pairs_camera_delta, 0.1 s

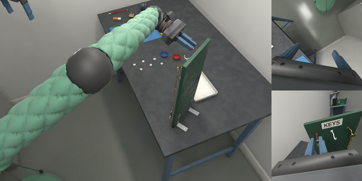R 232 -186 903, 76 63 -15, -62 65 -44, 15. L -482 -322 907, 5 59 80, -89 -34 30, 110. Camera 1063, -5 -59 -80

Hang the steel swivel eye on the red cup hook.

R: position x=+0 y=+2 z=+3 rotation rx=-5.8 ry=+5.7 rz=-3.8 grip=-7 | L: position x=-1 y=+0 z=+0
